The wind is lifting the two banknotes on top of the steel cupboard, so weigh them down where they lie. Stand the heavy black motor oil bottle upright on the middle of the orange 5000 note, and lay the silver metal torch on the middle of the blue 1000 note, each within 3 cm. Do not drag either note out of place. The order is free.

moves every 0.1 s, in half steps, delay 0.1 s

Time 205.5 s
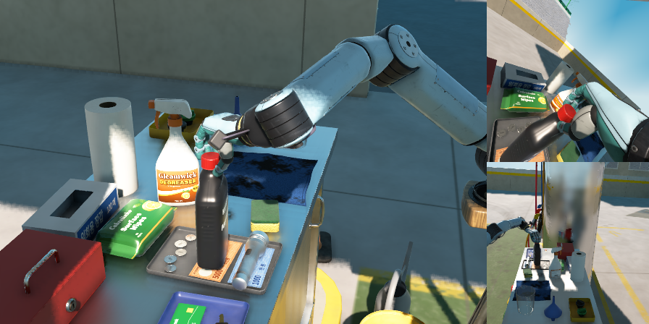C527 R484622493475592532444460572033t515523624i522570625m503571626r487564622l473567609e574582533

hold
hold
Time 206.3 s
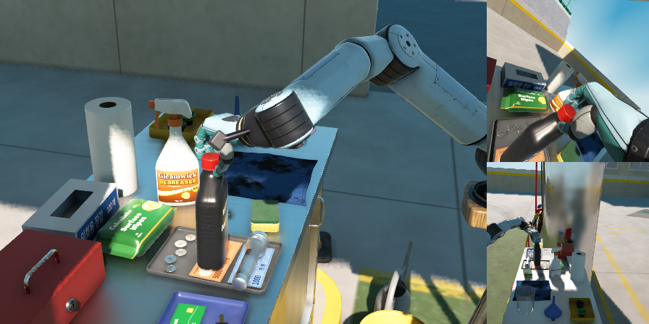C527 R484623493475592532444460572033t515523624i522570625m503571626r487564622l473567609e574582533

R506492502
R508496502
R510498502
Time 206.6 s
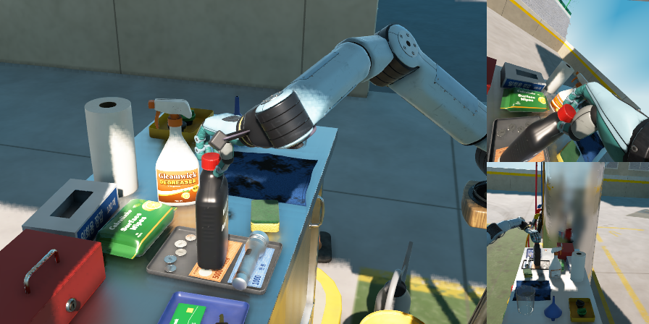C527 R484623493475592532444460572033t515523624i522570625m503571626r487564622l473567609e574582534

R512500502
R512500502
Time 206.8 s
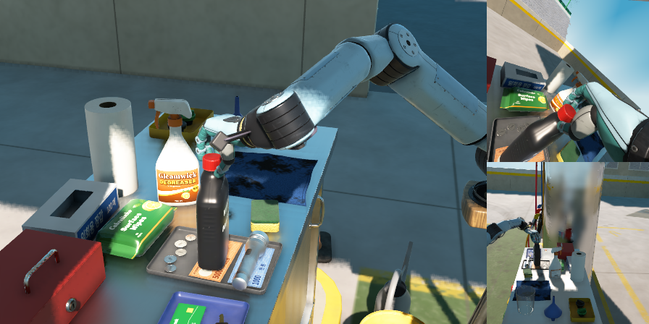C527 R485623493475592532444460572033t515523624i522570625m503571626r487564622l473567609e574581534

R514502504
R512502504
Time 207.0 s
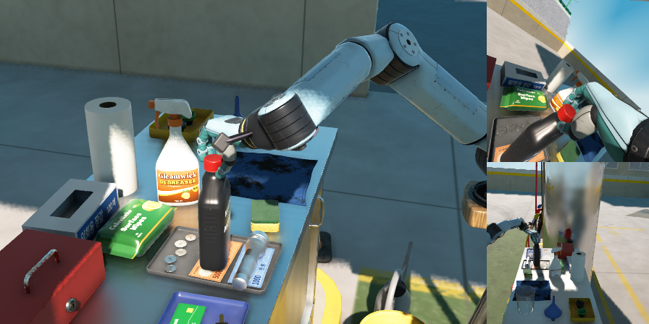C527 R485624494475592532444460572033t515523624i522570625m503571626r487564622l473567609e575581534

R510502502
R506502502
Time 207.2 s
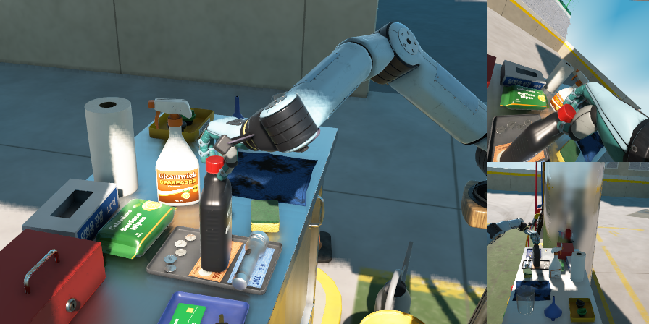C527 R486625494475592531444460572033t515523624i522570625m503571626r487564622l473567609e575581535

R504504500
R504504500
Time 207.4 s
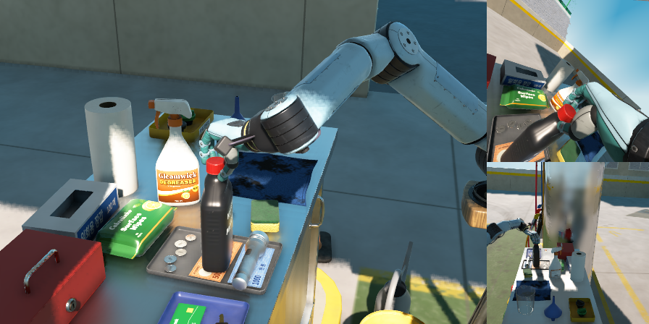C527 R486625494475592531444460572033t515523624i522570625m503571626r487564622l473567609e575581535

R504504500
R504508500
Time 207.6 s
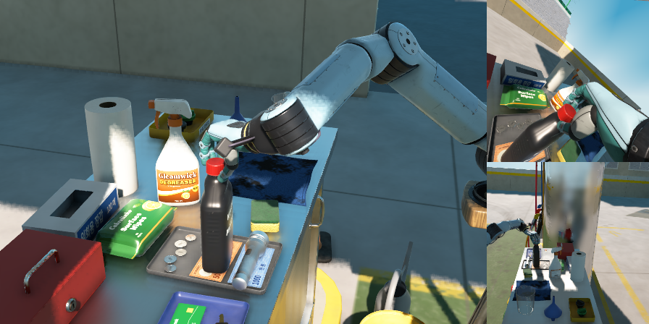C527 R486626494475592531444460572033t515523624i522570625m503571625r487564622l473567609e574581535

R504492500
hold
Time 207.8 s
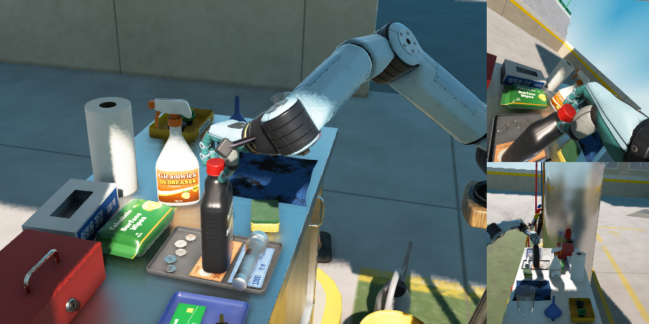C527 R486626494475592531444460572033t515523624i522570625m503571625r487564622l473567609e574581535

hold
hold
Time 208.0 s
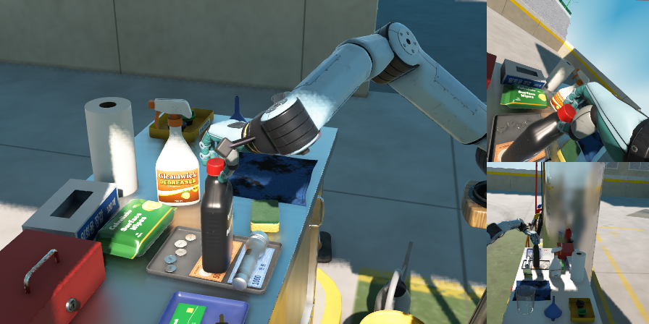C527 R486626494475592532444460572033t515523624i521570625m503571625r487564622l473567609e575581535

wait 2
R502498502t503533488i498481494m501488496
Rt501515497i499492498m501495499
Rt500499500i501500500m500500501
Ri501501500m500501500r500501500l500501500
Ri500501500r500502500l500502500
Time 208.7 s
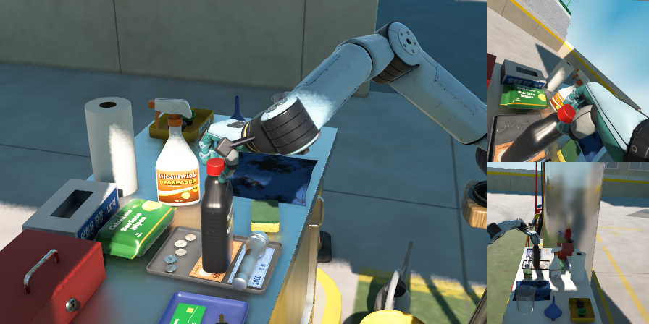C527 R486626494475592532444460572036t515520625i522571626m503572626r487564622l473567609e575581535

Rt500501499m500501499
Rt500499500i500502500m500503500r500503500l500503500
Rt500495500i500506500m500507500r500507500l500507500
Rt500492500i499509500m500508500r500512500l500511500
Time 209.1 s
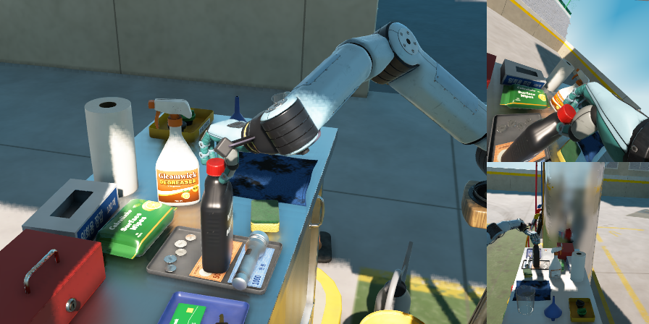C527 R486626494475592531444460572040t515519624i522573626m503574626r487567622l473570609e575581535

Rt500490500i499510500m500509500r500512500l500513500
Rt500491500i499510500m501510500r500513500l500513500
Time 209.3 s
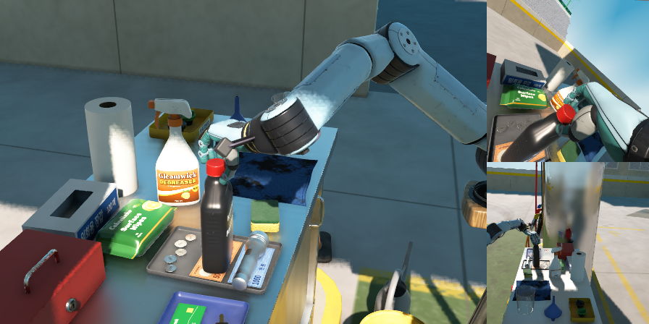C527 R486626494475592531444460572048t515515624i522577626m503579626r487573622l473575609e575581535

Rt500491500i500510500m501511500r500513500l500509500
Rt500492500i500510500m500510500r500512500l500507499
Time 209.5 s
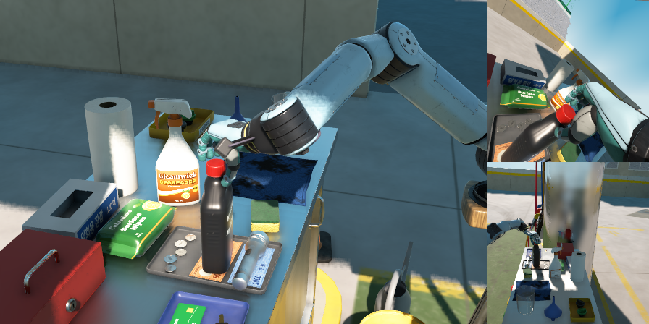C527 R486626494475592531444460572060t515509624i521584626m504585626r487581622l473584609e575581535

Ri500506500l500504499
Ri500502500m500502500l500505498
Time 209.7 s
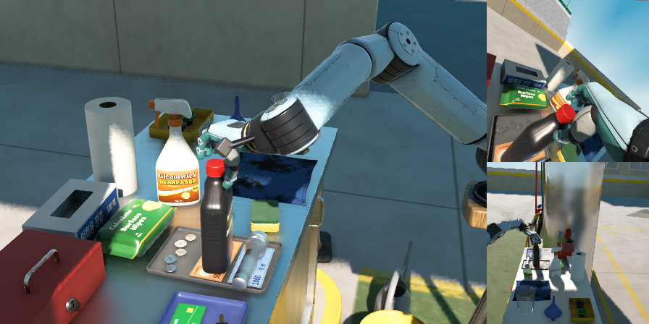C527 R486626494475592531444460572072t515504624i521590626m504592626r487589622l473589609e575581535

Rm500499500
hold
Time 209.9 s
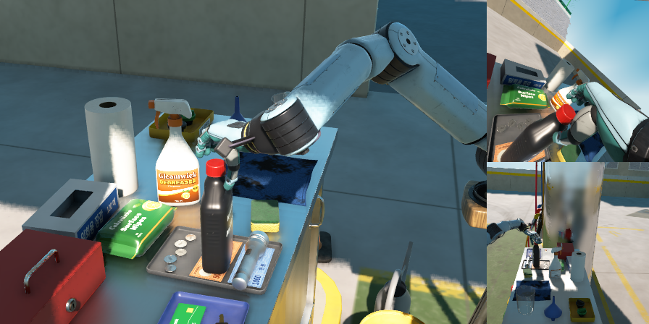C527 R486626494475592531444460572077t515502624i521593626m504594626r487592622l473592608e575581535

Rl500500501
R502496500l500501500
